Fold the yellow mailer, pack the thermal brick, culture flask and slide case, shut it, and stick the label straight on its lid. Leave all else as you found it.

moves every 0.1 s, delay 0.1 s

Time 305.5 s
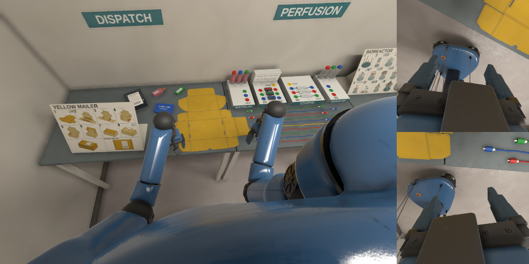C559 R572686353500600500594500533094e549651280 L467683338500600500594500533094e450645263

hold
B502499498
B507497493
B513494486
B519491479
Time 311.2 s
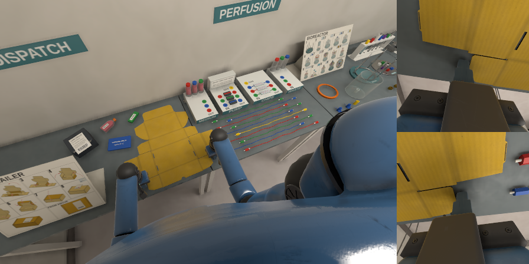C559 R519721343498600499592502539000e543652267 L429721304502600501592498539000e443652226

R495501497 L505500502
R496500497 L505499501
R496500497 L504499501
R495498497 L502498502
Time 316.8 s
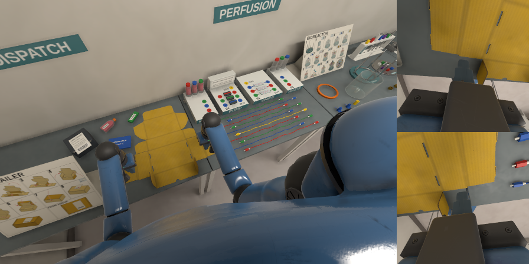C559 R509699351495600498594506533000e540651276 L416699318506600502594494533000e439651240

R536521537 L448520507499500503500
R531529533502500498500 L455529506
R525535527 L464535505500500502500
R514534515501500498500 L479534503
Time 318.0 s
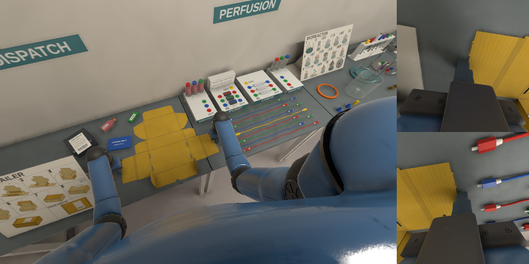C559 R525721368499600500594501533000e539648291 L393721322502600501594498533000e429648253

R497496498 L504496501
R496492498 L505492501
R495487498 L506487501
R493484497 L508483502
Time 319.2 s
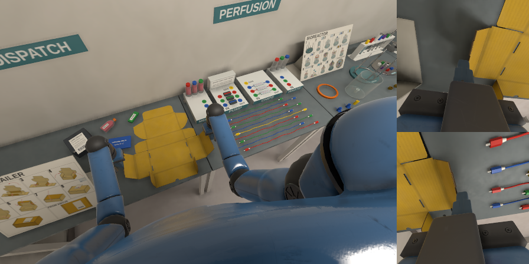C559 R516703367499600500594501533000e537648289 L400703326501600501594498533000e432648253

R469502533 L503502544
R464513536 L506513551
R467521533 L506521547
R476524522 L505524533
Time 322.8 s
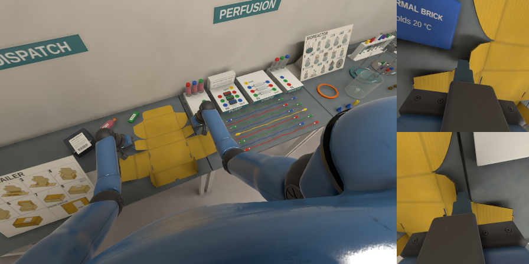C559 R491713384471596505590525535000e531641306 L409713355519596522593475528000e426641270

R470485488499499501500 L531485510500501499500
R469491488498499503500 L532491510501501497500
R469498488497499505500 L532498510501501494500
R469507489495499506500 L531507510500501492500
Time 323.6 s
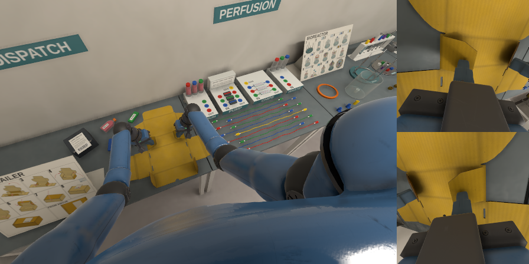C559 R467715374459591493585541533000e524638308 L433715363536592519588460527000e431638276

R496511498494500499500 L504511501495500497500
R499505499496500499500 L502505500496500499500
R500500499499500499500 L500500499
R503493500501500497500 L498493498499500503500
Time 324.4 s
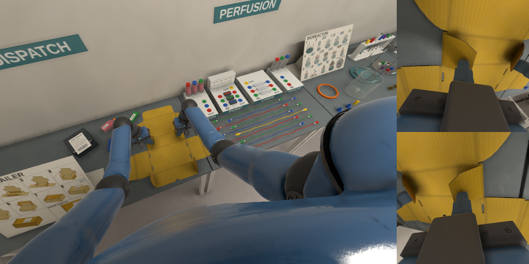C559 R470709375470595490590531532000e521635312 L431710362529595510590469531000e431635280

R516470506505500485500 L484470494495500514500
R510483504503500491500 L490483497496500509500
R503495501 L496494500
hold
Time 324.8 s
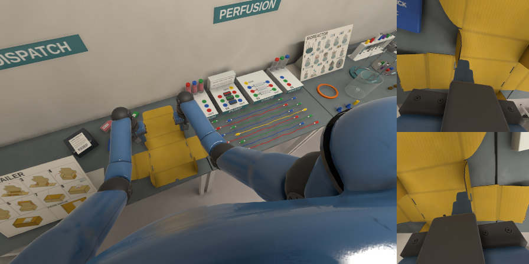C559 R475699377486599496593515533000e521637309 L425699360513599504594486532000e433637279

R500499500
hold
hold
R494503487503485502540 L497500505500499503540
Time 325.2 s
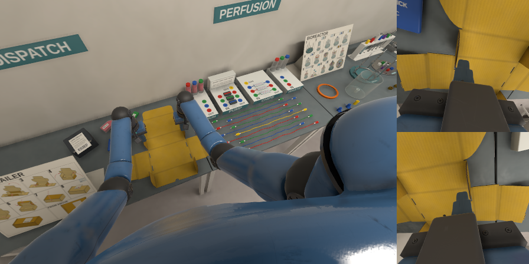C559 R475699377486599495593515533000e521637309 L425699360513599504594486532000e433636279

R488507473506469504540 L493500511499499506540
R484509464508458505540 L492500514498500508540
R481509460509453506540 L493501513499500507540
R480510457509451507540 L494506510499500505538
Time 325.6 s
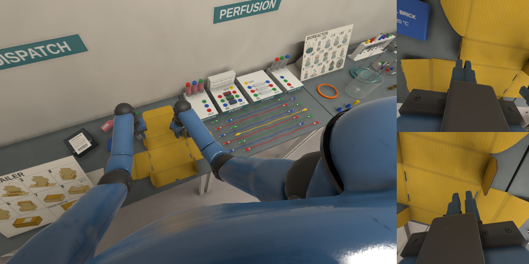C559 R469702365482598497565514574020e522642301 L423700365504600503594495533012e433633284

R481511457509450507540 L496513506499500504500
R482513460510450507540 L498518503
R485516465509453506538 L500521501
R489522474505469504500 L500519500
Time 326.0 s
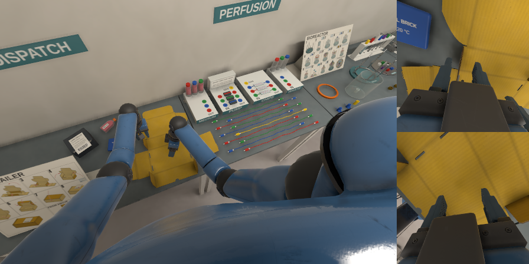C559 R461707347475597495496504600078e525647289 L421706367499600501594500533042e433629289

R494527485502487502500 L500515500501499500460
R498529493501496501500 L499509501501499500460
R499525497 L500505500500500500460
R500514499 L500501500500501500460
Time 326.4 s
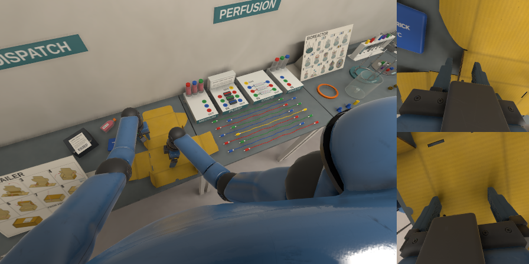C559 R459719341474596493475500597094e526648286 L421712367499600502594500534033e433627291

hold
hold
hold
hold
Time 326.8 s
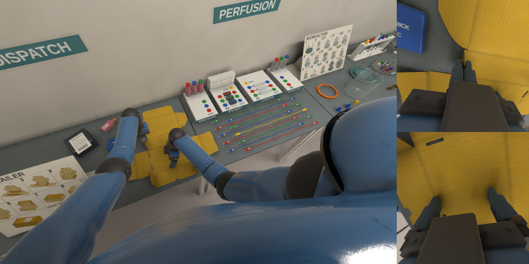C559 R458720342474596493475500597094e525647287 L421712368499600502594500533006e433626292

hold
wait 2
L500499500505500502500
L501496498511500504500
L502493494516500506500
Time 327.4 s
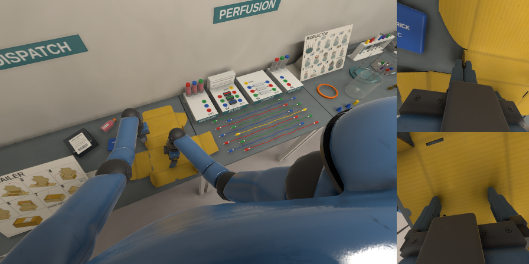C559 R458720342474596493475500597094e525647287 L421711367498600505594500533006e433629289

L503492492520500507500
L504492489521500507500
L506493484519500507500
L508495478514500505500
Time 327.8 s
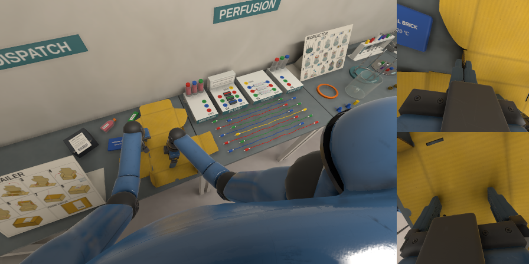C559 R458720342474596493475500597094e525647287 L422708364489594533594500533006e438644266

L509500474
L510505473501500500500
L510509474
L510513474
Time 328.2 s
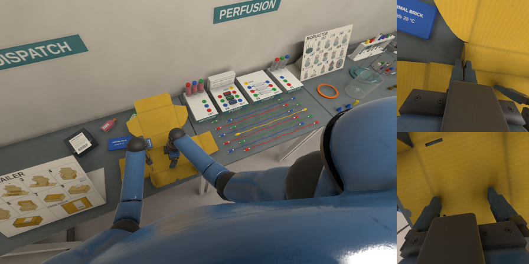C559 R458720342474596493474500597093e525647287 L425707355484587546594500533007e441650248

L509518476
L508520481
L506522485
R501500501 L503520491
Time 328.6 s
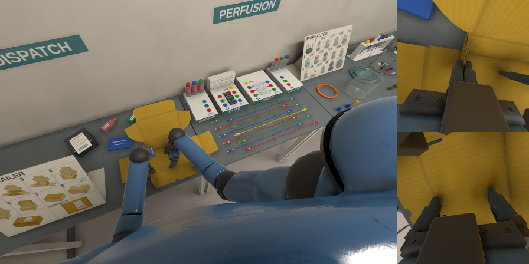C559 R458720342474596493474500597093e525647288 L429711346484587546594500533007e442652240

R501485501 L500516496
R503468505500503498466
R511458509499506495500
R524460516497512490500
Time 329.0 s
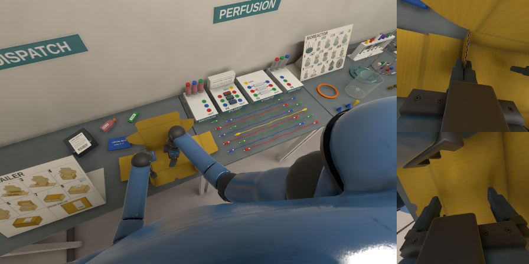C559 R459713342475597494476500597094e526648285 L430714342484587546594500533006e442652236

R537470525496519484500
R542481529496521481500
R537493525496519482500
R527503518497514487500
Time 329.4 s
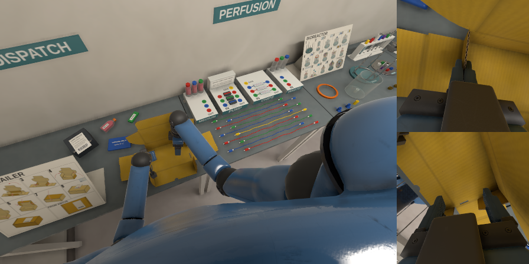C559 R473699351493599493501507600070e525646291 L430714343484588546594500533006e442652237

R514513509498507493500
R505516503
R501510501
hold
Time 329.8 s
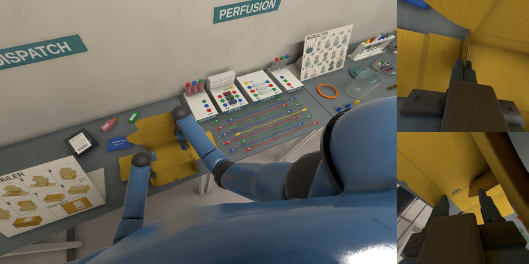C559 R481703356504599490515509598059e523644295 L430714343484588546594500533006e442652237

hold
L500501501500500500500
hold
hold
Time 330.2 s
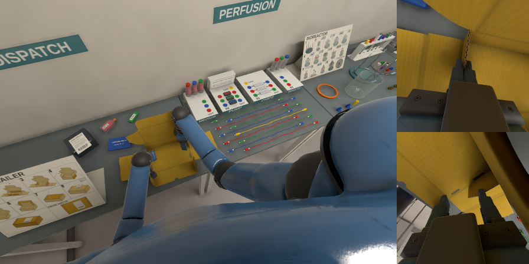C559 R481703356504599491515509598059e523644295 L430714343484588546594500533006e442652237

hold
L499501501500500500536
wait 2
L500501501
hold
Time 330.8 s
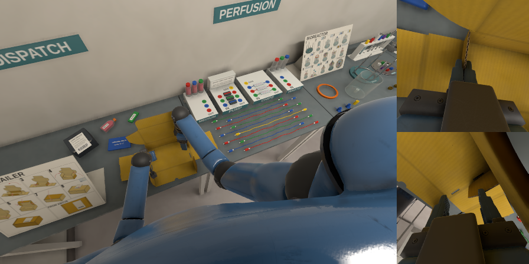C559 R481703356504599491515508598059e523644295 L430714343484587546594500533006e442652237

hold
hold
hold
hold
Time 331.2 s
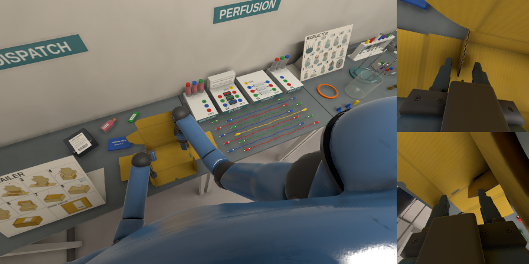C559 R481703356504600491515508598059e523644295 L430714343484587546594500533042e442652237

L502497493499500500500
R500504500499500500500 L506493481498500500500
L510490471502500501500
L511489467508500503500
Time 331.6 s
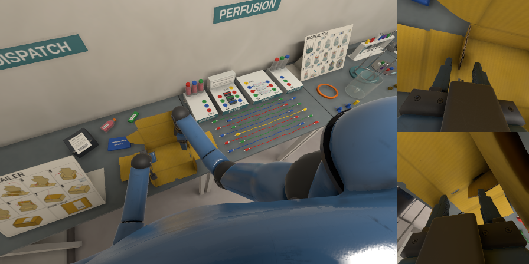C559 R481703356504600491515508598059e523644295 L431713338484588545594500533042e442652233

R501504499 L510492466513500505500
L510495467518500506500
L510497467520500507500
L510497467520501507500
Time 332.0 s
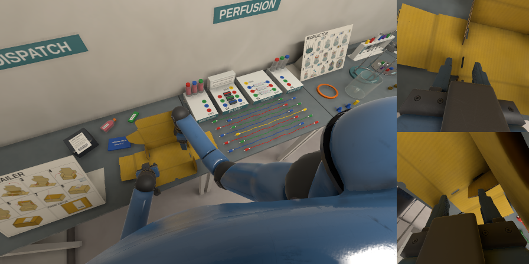C559 R481703356504600491515508598059e523644295 L436709324478577560594500533042e440650211

L509497472518502506500
L508498478514501504466
L505499488509500502500
hold
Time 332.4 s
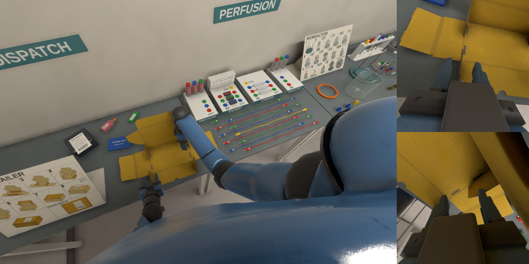C559 R481703356504600491515508598060e524644295 L440708311473557578595500532042e430645196

hold
hold
hold
hold
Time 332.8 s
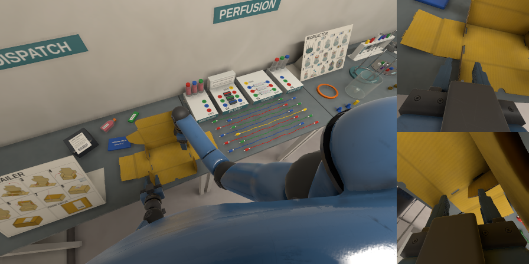C559 R481703356504600491515508598059e524644295 L440708310473554580595500532042e429644195

hold
hold
hold
hold
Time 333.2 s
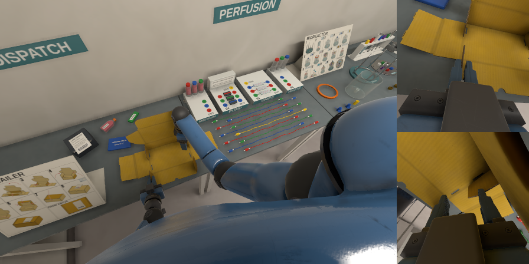C559 R481703356504600491515508598059e524644295 L440708310473554580595500532007e429644195

hold
L500501501500500500497
hold
L500500501
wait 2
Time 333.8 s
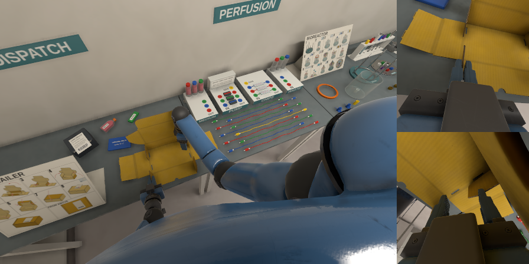C559 R481703356504600491515508598059e524644295 L440708310473554580595500532007e429644195

hold
hold
L499499502496500499497
L498497505491500498500
L496496508485500496500
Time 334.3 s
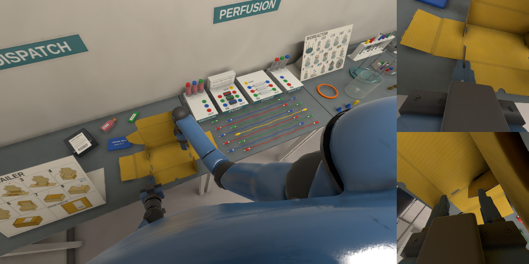C559 R481703356504600491515508598059e524644295 L440707311474556579595500532002e430644195

L495495511481499493504
L495495512478499492500
L495496516472500491500
L494498520467500489500
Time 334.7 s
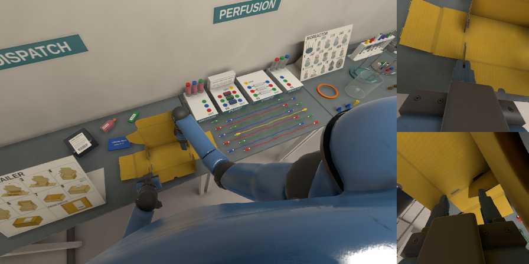C559 R481703356504600491515508598060e523644295 L438705315480577561595500532002e438648201

L494499522465499488500
L494503522465499488504
L494506521467499488500
L494509519469499489500
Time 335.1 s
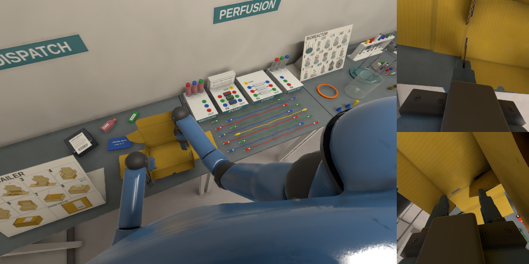C559 R481703356504600492516507598060e523645295 L436704323495599515595500531003e442652235

L494511517479499494500
L495513516492499498500
L496514514
L496516512
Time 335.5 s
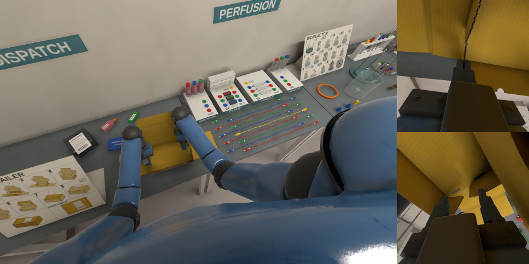C559 R481703356504600491516508598060e524644295 L433707330506598483595500531003e439646261

L497516510
R500503499498499500500 L498517507
R501502500498488501500 L499516503
R503501501498474503500
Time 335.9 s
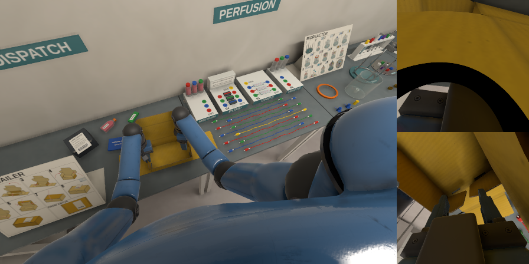C559 R481703356504600491515508599060e523644295 L431710335506598483595500531003e438644267

R506502501498469503500
R506503501499471503500
R504506500503480503500
R502508500507492503500
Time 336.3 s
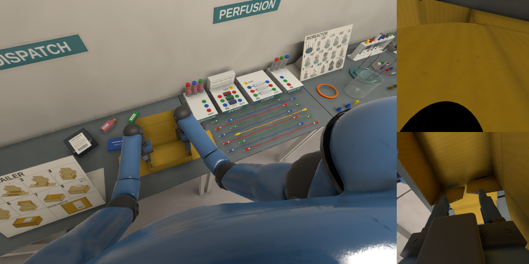C559 R483702357503600492476508597060e525645295 L431711336506599484595500532003e437644267

R500507499506498502500
R500506498502499501500
hold
hold
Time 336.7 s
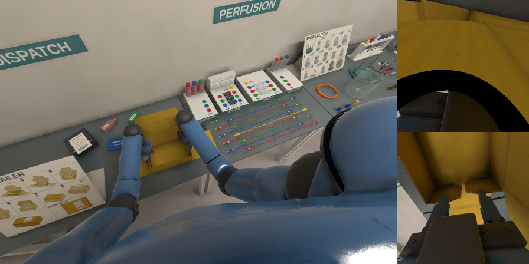C559 R483703357500600501468499595059e527647290 L431712336506599484595500532003e437644267

L500500501500500500500
hold
L500501501
hold
L500501500500500500525
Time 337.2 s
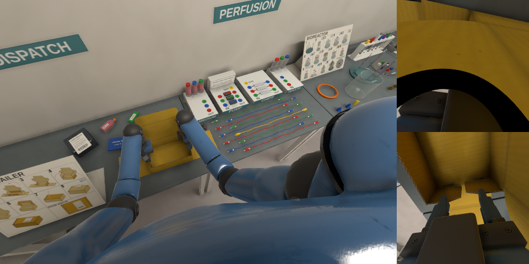C559 R483703357500600501468500595059e528647290 L431712336506599484595500532003e438644266

hold
hold
hold
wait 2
L500500501
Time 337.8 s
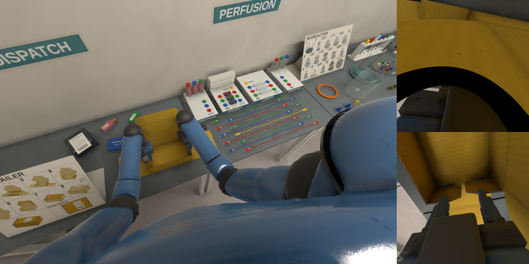C559 R483703357500600501468500595059e528647290 L431712335506599484595500532028e438644266

hold
L500497500501500501500
L502487496504500502500
L501475492508500503472
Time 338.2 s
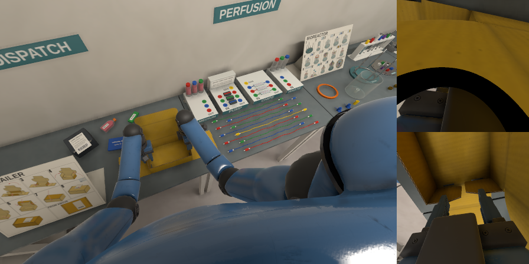C559 R483703357500600500468500595059e528647290 L431711335505599485595500532028e438644266

L492465491511500504500
L479464492510500504500
L461479493506500502500
L447497494
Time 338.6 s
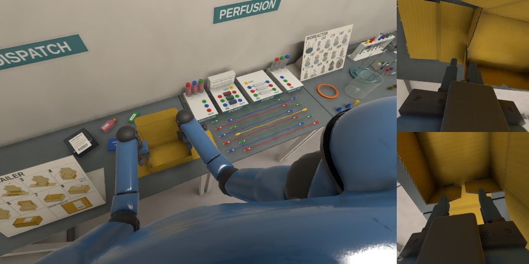C559 R483703357500600500468500595059e527647290 L428698332500600499595500531017e439649254

L443510494
L445518492
L450525489
L457529487
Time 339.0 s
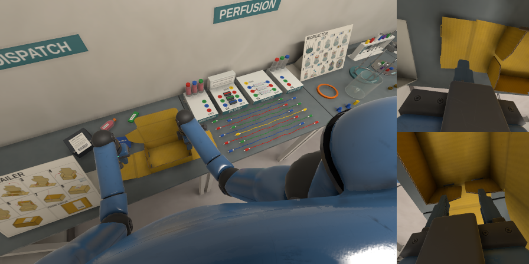C559 R484703357500600500468500595059e528647290 L405700329500600501595499532000e433648254

L468524490
L479517494
L490508497
hold
